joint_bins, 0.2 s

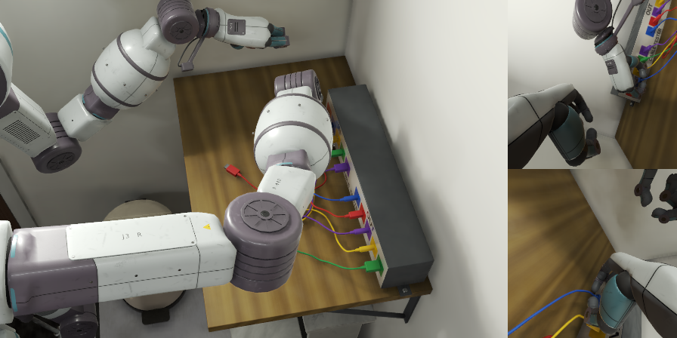R joints 94 2 -103 73 66 -43 -17, 735 276 39, 44 -17 -88, 1 98 -19, 3, tips 24 40 133, 27 74 135, 9 54 93. L joints 19 17 20 125 24 -64 -43, 652 445 179, 55 42 -72, -81 45 -36, 5, tips 24 -40 133, 27 -77 135, 9 -54 93. Torso joints 533. Base. Camera 418 -640 1205, 10 58 -81, 98 -18 -1

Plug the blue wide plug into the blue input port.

128 129 128 130 123 128 132 1 128 130 128 128 125 128 128 128 128 128 128 128 128 128 128 128 11 128 128 128 128 128 128 128 128 128 128 128 128 128
